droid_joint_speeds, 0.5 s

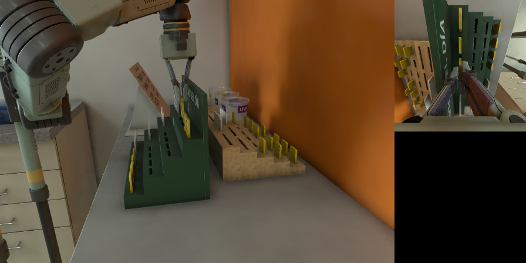R joints 74 113 -59 120 -55 102 145, 564 -30 228, 2 0 -100, -100 -2 -2, 4. Torso joints 617. Base. Camera 504 -763 359, 13 95 -30, 99 -14 -4

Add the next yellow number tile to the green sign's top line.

[0.00, -0.01, -0.03, 0.03, -0.03, -0.03, 0.01, 1.00, 0.000, 0.000, 0.000, 0.000]
